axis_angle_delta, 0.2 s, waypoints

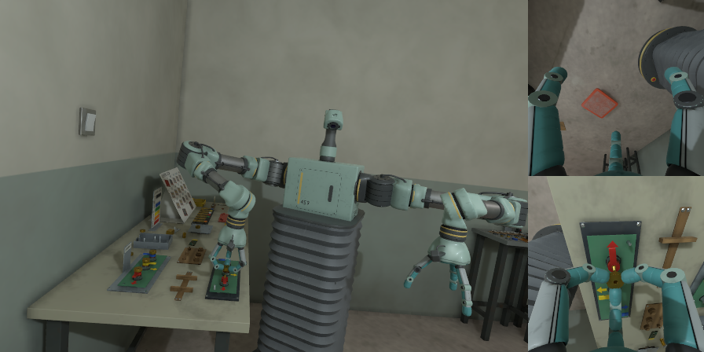R 404 -189 70, 2 -11 -99, -2 -99 11, 20, tips 0 -19 132, 15 8 132, -15 8 132. L 302 422 150, 0 0 -100, 7 -100 0, 142, tips 0 82 147, 71 -41 147, -71 -41 147. Base. Camera 1195 286 488, -90 -43 -11, -44 89 11

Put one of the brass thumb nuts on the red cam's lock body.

right position: 0.1 0.0 -0.5; rotation: 0.59 -0.58 -0.56 0.3; gripper: 0.5; thumb: 0.0 0.4 -0.2; index: -0.5 -0.3 -0.3; middle: 0.4 -0.3 -0.3
base: 0.0 0.0 0.0
